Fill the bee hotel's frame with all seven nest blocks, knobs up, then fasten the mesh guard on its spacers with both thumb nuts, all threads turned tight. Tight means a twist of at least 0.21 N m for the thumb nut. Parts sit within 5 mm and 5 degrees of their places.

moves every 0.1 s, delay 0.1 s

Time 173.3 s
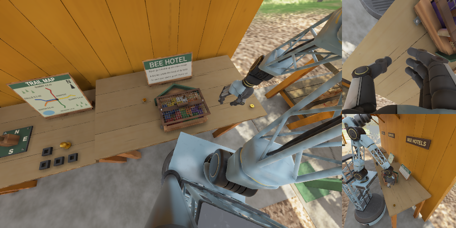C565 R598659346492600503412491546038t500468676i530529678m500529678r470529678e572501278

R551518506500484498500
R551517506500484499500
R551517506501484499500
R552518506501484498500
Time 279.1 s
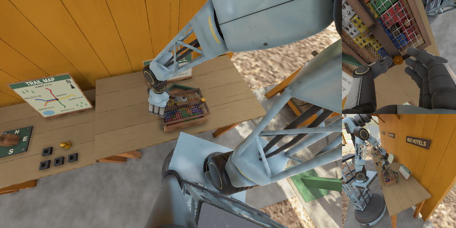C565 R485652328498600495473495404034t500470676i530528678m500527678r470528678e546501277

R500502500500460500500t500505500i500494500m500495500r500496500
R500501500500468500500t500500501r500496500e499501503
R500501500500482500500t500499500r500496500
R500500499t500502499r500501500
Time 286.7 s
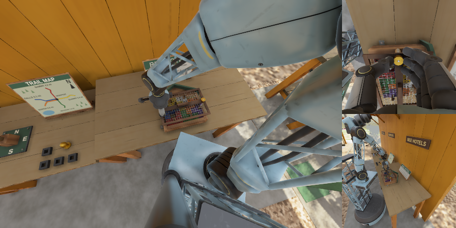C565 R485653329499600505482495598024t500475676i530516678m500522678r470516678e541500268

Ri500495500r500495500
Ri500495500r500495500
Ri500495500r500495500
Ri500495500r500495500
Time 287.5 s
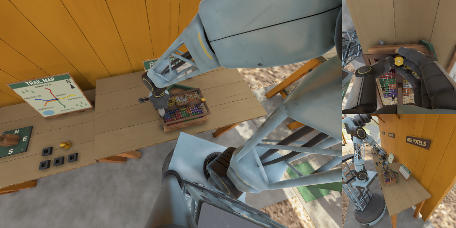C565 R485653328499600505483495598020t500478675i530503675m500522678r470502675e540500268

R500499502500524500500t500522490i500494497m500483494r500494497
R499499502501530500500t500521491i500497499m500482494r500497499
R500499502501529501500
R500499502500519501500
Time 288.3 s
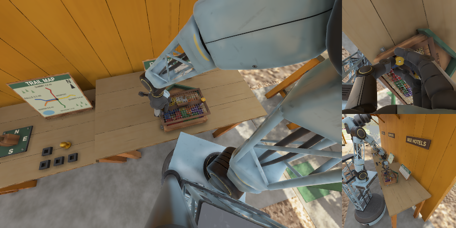C565 R485653328501600505526495597020t500480674i530497672m500523678r470496672e539500268

R501500503500514500500
R500500503500525500500
R500500503501531500500
R501500503501530500500
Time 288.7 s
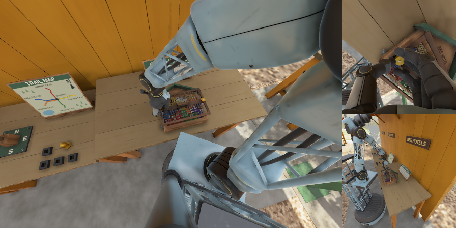C565 R484653328503600504552495585020t500479674i530497672m500523678r470496672e538500268

R501500503500520501500
hold
hold
Rm500479493
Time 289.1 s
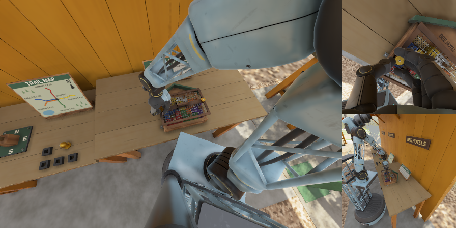C565 R485653328502600504565496576021t500480674i530497672m500524678r470496672e538500268

R501500504501503500500
R501500504501514500500
R500500504501525500500
R500500505500531500500e492501500
R500500505500530500500
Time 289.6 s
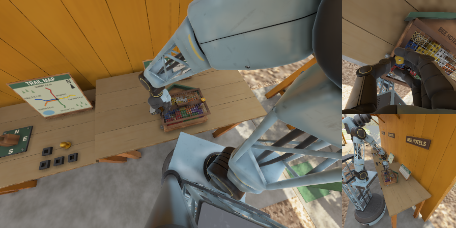C565 R485653328503600503578495563020t500480674i530497672m500522678r470496672e537500268

R500500505501520500500t500522490m500484494
Ri500499500m500482493
Rm500482494
Rm500481493
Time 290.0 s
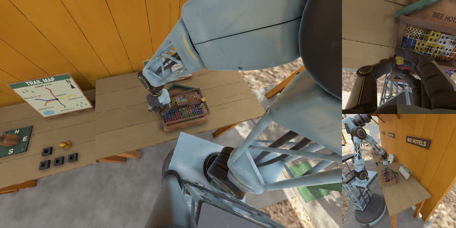C565 R484653328504600502592496539019t500481673i530496672m500523679r470496672e536500267

R503501503t500515494m500485495
Rt500505498m500495498
Rt500499500i500501500m500501500
Rr500501500
Rt500500499i500502500m500501500r500502500
Rt500501500i500502500m500502500
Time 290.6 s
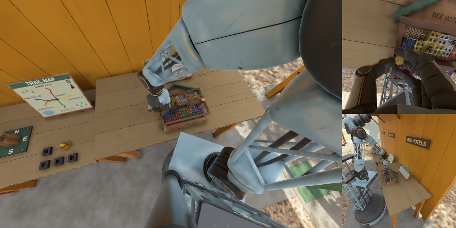C565 R484653328504600502592496539023t500478674i530497672m500524679r470496672e536500267

Rt500499500i500504501m500504500r500504501
Rt500494501i500512503m500506500r500512503
Rt500488501i500520504m500507499r500520504
Rt500486501i500524504m500504499r500520503
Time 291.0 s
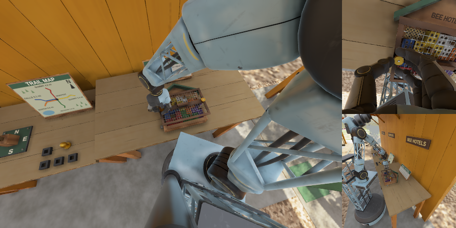C565 R485653329504600502592495539031t500474674i530504674m500528679r470504674e535501267

Rt500490501i500519503m500501499r500520503
Rt500497501i500512502m500498500
Rt500501501i500500501r500501502
Rt500504500i500497501m500495500r500497501
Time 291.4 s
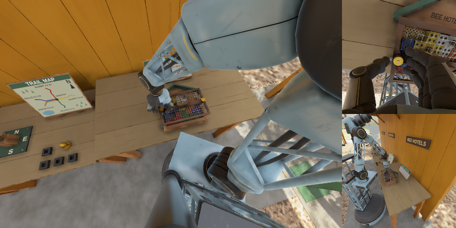C565 R485653329504600502592495538043t500464676i530526677m500530678r470525677e535501267

Rt500505500m500495500
Rt500505500i500496500m500495500r500495500
Rt500505500i500495500m500495500r500495500
Rt500505500i500495500m500495500r500495500
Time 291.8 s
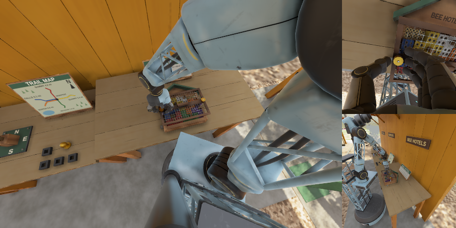C565 R485653329504600503592495538034t500468676i530522678m500525678r470521678e535501267

Rt500505500i500495500m500495500r500495500
Rt500505500i500495500m500495500r500495500
Rt500504500i500495500m500499500r500495500
Rt500499500i500495500r500495500
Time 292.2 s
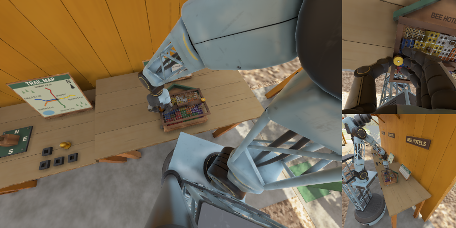C565 R485653329504600503592495538024t500474676i530515678m500521679r470514678e535501267

Rt500499500i500495500r500495500
Ri500495500r500495500
Ri500495500r500496500
Rt500509497i500496498m500494498r500496498
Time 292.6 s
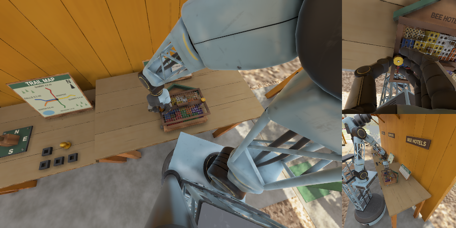C565 R485653329504600503592495538025t500473676i530510678m500521678r470509678e535501267

Rt500519493i500493496m500489496r500492496
Rt500526489i500490494m500485494r500489494
R500500500500502500500
R501499500500513500500i500494497m500483494r500494497
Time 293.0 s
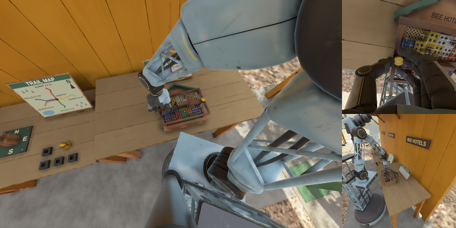C565 R485653329504600502592495538020t500477675i530503675m500521678r470501675e535501267

R502499501500525500500t500521491i500497499m500481493
R503499501500530500500m500480493
R503500500500529500500m500479493r500499500
R503501501500519500500
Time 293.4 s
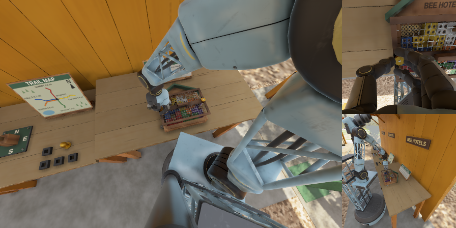C565 R484653328504600501600496506021t500479674i530497672m500523679r470496672e534501267

R503501502500508500500
hold
hold
R503501503500514500500
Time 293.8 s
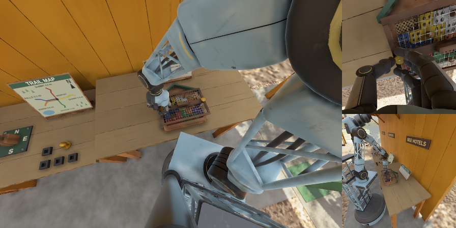C565 R484653328504600500600496495020t500479674i530497672m500522679r470495672e534501267

R503501503500526500500t500520492
R503501503500531499500
R504501503500530499500m500479492
R504501501500520500500
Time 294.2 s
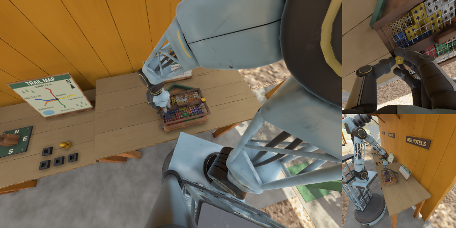C565 R484653328504600498592496461018t500481674i530497672m500522679r470495672e533501267

Rt500518493
Rt500515494i500501501m500479492r500501501
Ri500502502m500485495r500502501
Rt500506498m500491498r500501501
